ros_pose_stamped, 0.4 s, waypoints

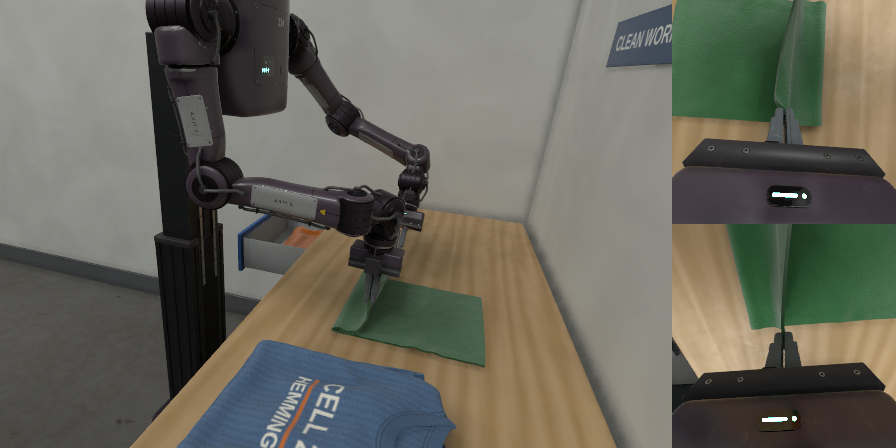R 439 -120 903, -4 0 -100, 100 0 -4, 2. L 451 153 901, -3 -53 -85, -100 0 4, 2. Base. Camera 572 -907 1372, -26 90 -36, 95 30 7
right_pose: {position: {x: 0.4391, y: -0.1200, z: 0.9030}, orientation: {x: -0.706, y: -0.707, z: 0.016, w: 0.014}}
right_gripper: {position: 0.0025}
left_pose: {position: {x: 0.4515, y: 0.1526, z: 0.9008}, orientation: {x: 0.684, y: -0.676, z: 0.180, w: 0.207}}
left_gripper: {position: 0.0024}
base: {forward: 0.0000, left: 0.0000, turn_left: 0.000}

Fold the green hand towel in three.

right_pose: {position: {x: 0.4743, y: -0.1197, z: 0.8717}, orientation: {x: -0.705, y: -0.707, z: 0.032, w: 0.029}}
right_gripper: {position: 0.0000}
left_pose: {position: {x: 0.4886, y: 0.1540, z: 0.8691}, orientation: {x: 0.688, y: -0.672, z: 0.163, w: 0.221}}
left_gripper: {position: 0.0000}
base: {forward: 0.0002, left: 0.0002, turn_left: 0.000}
